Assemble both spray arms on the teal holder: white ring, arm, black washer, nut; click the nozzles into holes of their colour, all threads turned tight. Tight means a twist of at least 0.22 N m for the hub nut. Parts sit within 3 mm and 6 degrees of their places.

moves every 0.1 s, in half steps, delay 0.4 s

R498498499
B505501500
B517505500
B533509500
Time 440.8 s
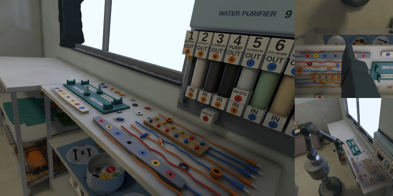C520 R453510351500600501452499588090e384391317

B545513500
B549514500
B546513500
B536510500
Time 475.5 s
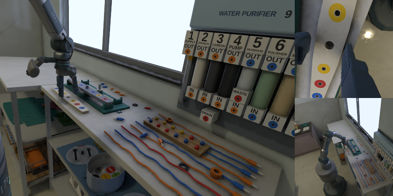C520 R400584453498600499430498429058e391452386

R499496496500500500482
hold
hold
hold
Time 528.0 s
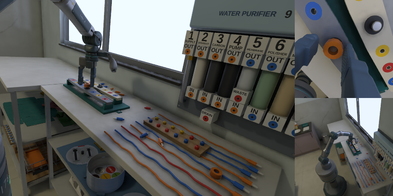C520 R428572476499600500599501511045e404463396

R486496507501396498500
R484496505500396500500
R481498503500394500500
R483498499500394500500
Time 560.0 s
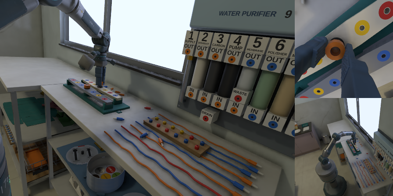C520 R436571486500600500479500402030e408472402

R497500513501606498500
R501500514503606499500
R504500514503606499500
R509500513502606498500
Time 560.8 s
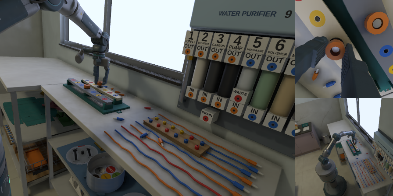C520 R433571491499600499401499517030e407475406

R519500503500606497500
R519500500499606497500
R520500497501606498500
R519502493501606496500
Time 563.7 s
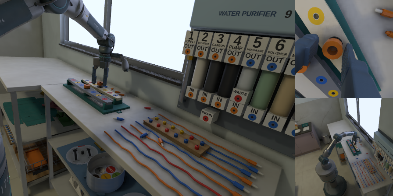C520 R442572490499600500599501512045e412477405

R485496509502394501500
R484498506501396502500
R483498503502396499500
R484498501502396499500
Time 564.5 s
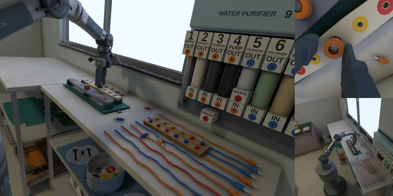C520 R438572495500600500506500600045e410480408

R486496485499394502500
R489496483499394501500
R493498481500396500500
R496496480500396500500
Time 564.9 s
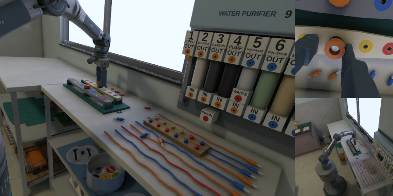C520 R435573494500600500428500570045e408478407

R498496480500396500500
R502498480498394500500
R506496481498394500500
R509496482500396500500
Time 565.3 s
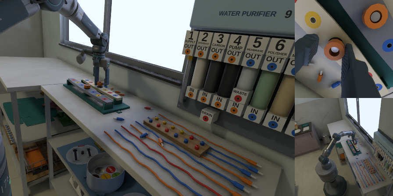C520 R433573491500600501401500510045e407475406

R510498485500396500500
R510498487500398500500
R511496495498412501500
R511496499500434500500
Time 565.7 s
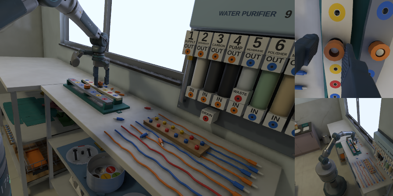C520 R434572487500600501427500431045e407472403

R506498500499462498500
R504498499500486498475
hold
hold
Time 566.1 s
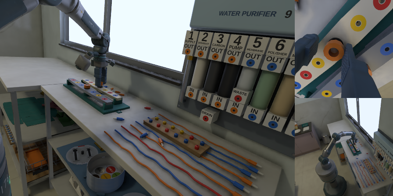C520 R436572486499600500477500403045e408471402

hold
hold
hold
R500498498502506500500
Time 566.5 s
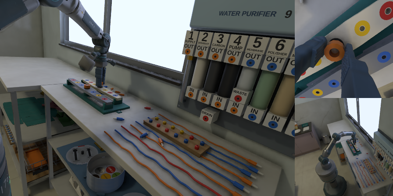C520 R437572486499600500489500401031e409472403

R496498500502530500500
R494498501502558500500
R491498504502584500500
R490498508502600499500
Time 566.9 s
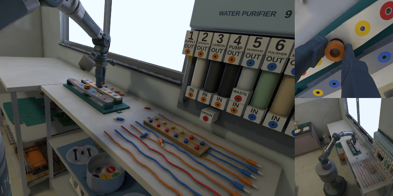C520 R437573486499600500487500401030e409472403

R492498511502608499500
R494498512502608499500
R498498514501608498500
R501498514501608498500
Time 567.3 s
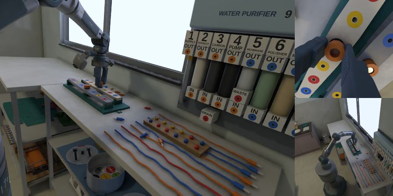C520 R435573487499600500446499416030e408472403

R504498514501608498500
R508498513500608498500
R511498513502608498500
R513498511501608498500
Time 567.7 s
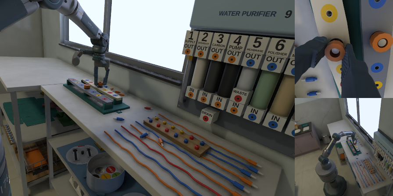C520 R433573489499600500403499477030e408474405

R515498508501608497500
R518498507500608497500
R519498504500608497500
R521498501501608498500
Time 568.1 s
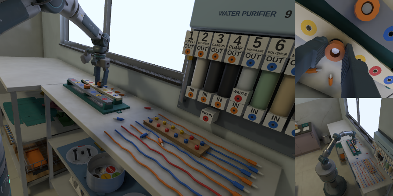C520 R434573492498600500419499559030e408477407

R520498497501608498500
R521498493500606498500
R520498491500606498500
R518498488500608498500
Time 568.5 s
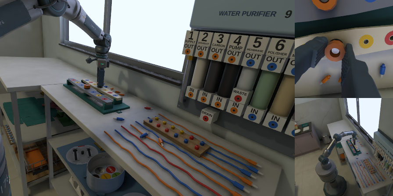C520 R436573494498600501484499599030e409479407

R515498485499608498500
R513498484499608498500
R510498482499608499500
R508498481498604499500
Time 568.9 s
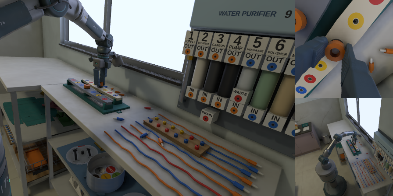C520 R439573493499600501556500583030e411479407

R505498483498590499500
R503498484498570500500
R503498488500542500500
hold
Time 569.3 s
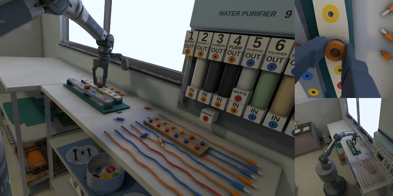C520 R441573491499600501596500529030e411478406

hold
hold
R503498494498500500515
hold
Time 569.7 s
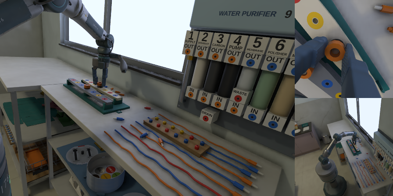C520 R441573490499600501599501488030e411476405

hold
R498496496
R498496498500498500500
R502496498500492500500
R504498502502476500500
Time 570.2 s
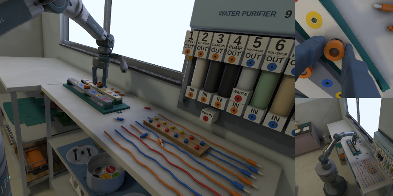C520 R442573489499600500599501488044e411476405

R504498504502454500500
R500496508500430500500
R497496512500410500500
R493498513500400500500
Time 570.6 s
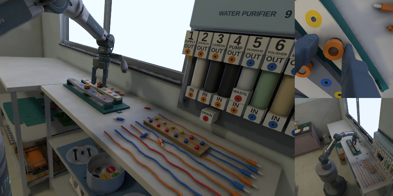C520 R442573489499600500600501492045e412477405

R491498512500396500500
R489496510500394500500
R486496509503394500500
R485496506503394500500
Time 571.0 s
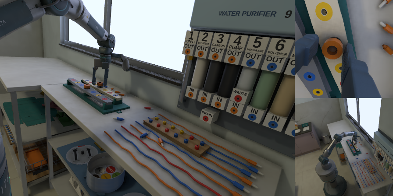C520 R442573491499600500593501536045e412479406

R483496501500396500500
R483498498500396500500
R482498497500396500500
R483496494500394500500
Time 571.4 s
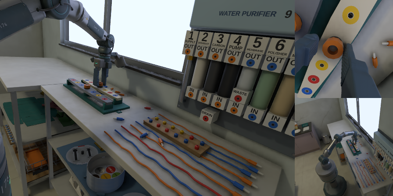C520 R440573494499600500542500591045e411481408

R482496490500394500500
R486496485499396502500
R488496484502396501500
R492496483501394502500
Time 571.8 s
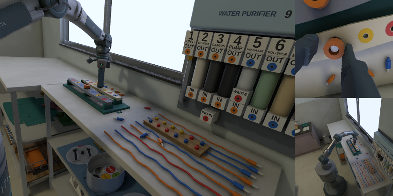C520 R436573495500600500459500591045e408479408

R494496480500394500500
R498496480498396501500
R500496478498396500500
R504496480500396500500
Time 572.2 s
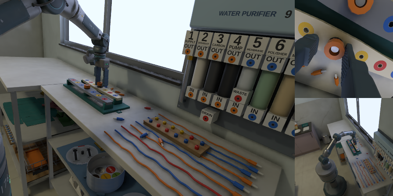C520 R433573492499600501407499538045e407476406

R505496483500394500500
R510496485500394500500
R511498486498396499500
R512498490500406500500
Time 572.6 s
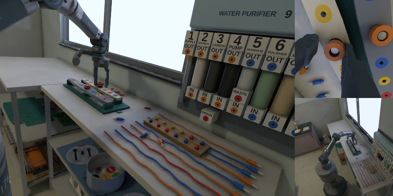C520 R433573489499600500407499464045e407473404

R511498496500422500500
R508496499500448500500
R504496499500476498500
R502496500500494498475
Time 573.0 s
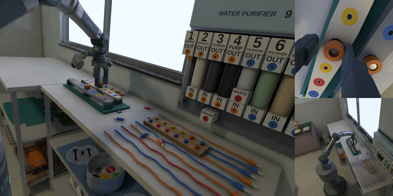C520 R435573486499600500449500414045e408472403

hold
hold
hold
hold
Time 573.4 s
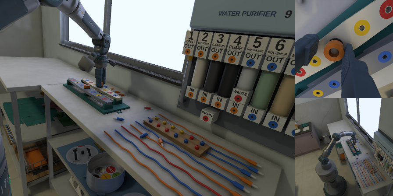C520 R437573486499600500487500401045e409472403

hold
R498496500502516500500
R494496503502544500500
R493498505502572500500
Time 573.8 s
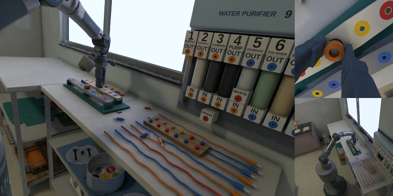C520 R437573486499600499488499401032e409473403

R490498509502592499500
R491498510502604499500
R494498513502608499500
R497498514501608499500
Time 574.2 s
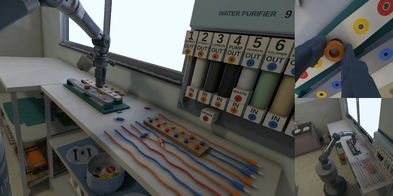C520 R436573486499600499475499403032e409473403

R501498516503608500500
R503498517503608499500
R506498516502608499500
R511498514502608498500
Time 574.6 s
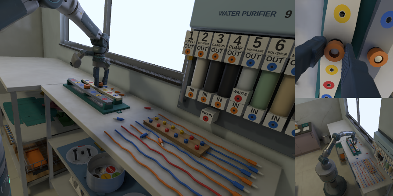C520 R434573488499600499419499442032e408474404

R514498512502608498500
R517498511501608497500
R518498508501608497500
R521498505500608497500
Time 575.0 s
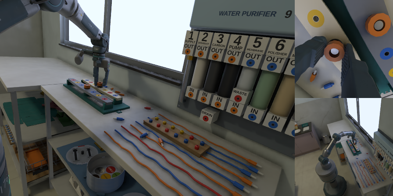C520 R433573491498600500403498524032e408477406

R522498501500608497500
R521498497499608497500
R522498494499608498500
R521498489498608498500
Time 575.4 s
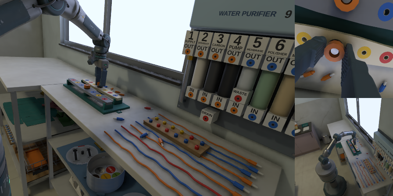C520 R435573494498600500447499585032e409479408

R521498487498606498500
R518498484497606499500
R515498482497608499500
R512498480497608500500
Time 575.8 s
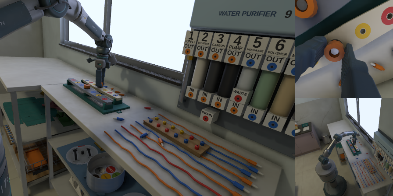C520 R438573494498600501522499598032e410479407

R508498478497608500500
R504498480497598501500
R501496482498582501500
R500496484498556500500
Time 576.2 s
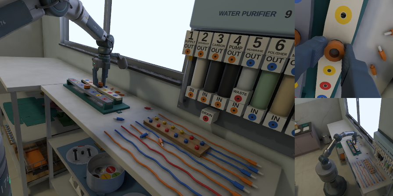C520 R440574493499600502578500563032e411478406

hold
R501496492
R501496492498502500500
hold
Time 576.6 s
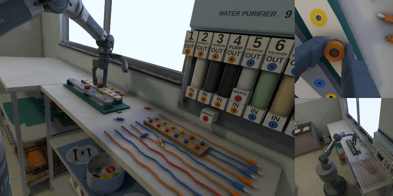C520 R441574490500600502600500499032e411476405

hold
R501496492498500500513
hold
hold
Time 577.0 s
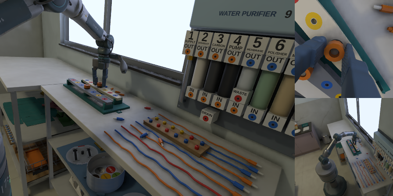C520 R441574490500600502599500488032e411476405

hold
R500498500500498500500
R502498500500492500500
R504496502500476500500
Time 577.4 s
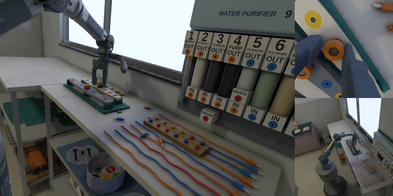C520 R442574489500600501599501488046e411476405

R504496504500454500500
R500498508500430500500
R497498512500410500500
R493498513500400500500
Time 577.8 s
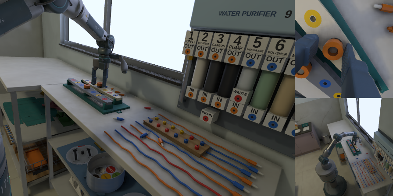C520 R442574489499600501600501492045e411476405

R491496512500396500500
R487496509500394500500
R486496509501394501500
R485498506501396502500
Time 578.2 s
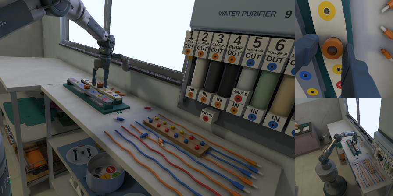C520 R442574492499600500585501553045e412479407

R484498503502396499500
R481496499502396500500
R482496495500396500500
R483496492500396500500
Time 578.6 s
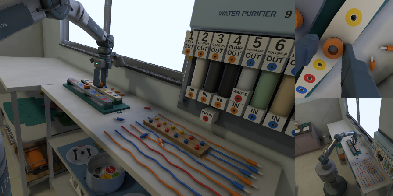C520 R440574495499600500534500594045e411481408

R484498491500394500500
R485496487500394500500
R487496484499396502500
R491496482498396501500
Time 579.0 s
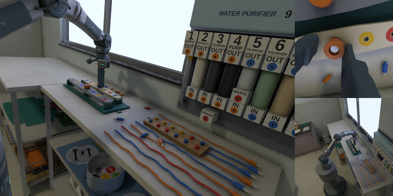C520 R436574495500600500460500592045e409480408

R495496482500396500500
R498496480500394500500
R500496480500394500500
R504498480500396502500
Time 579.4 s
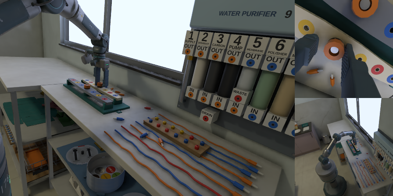C520 R433574492499600500408499539045e407477407

R507496481500396500500
R509496487500406500500
R509496492498422499500
R507498496499448499500
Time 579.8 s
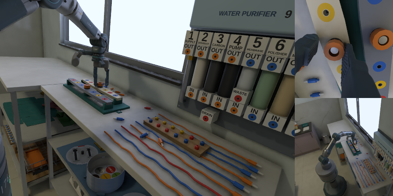C520 R433574489500600501407500464045e407474404

R506498498500476500500
R504498500500494500475
hold
hold
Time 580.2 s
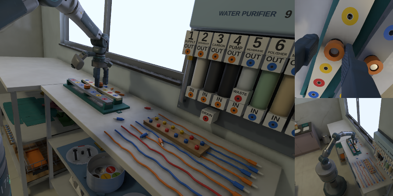C520 R435574487499600500448500414045e408472403

hold
R500498500
hold
R498498501502516499500
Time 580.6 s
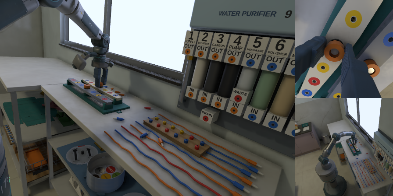C520 R435574487499600500451499413032e408473403

R496498505502544499500
R495498508502572499500
R494498512502594499500
R497498514501604499500
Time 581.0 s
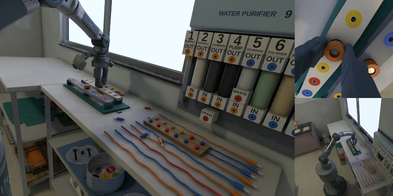C520 R435574487499600500448499415031e408473403

R499498516503608500500
R502498516503608499500
R507498516502608499500
R510498514504608498500
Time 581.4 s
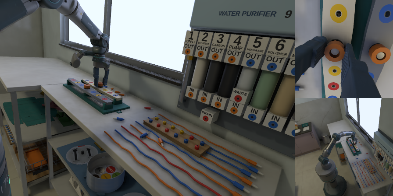C520 R434574488499600499413499451031e408474404

R512498512504608499500
R514498510502608499500
R517498509501608497500
R518498505502608496500
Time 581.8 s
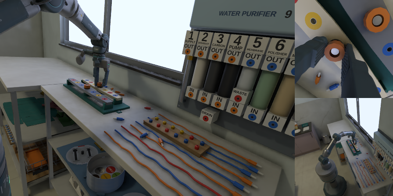C520 R433574491499600499403499525030e408476406

R519498502502608497500
R521498499501608498500
R520498495501608498500
R521498491500608496500
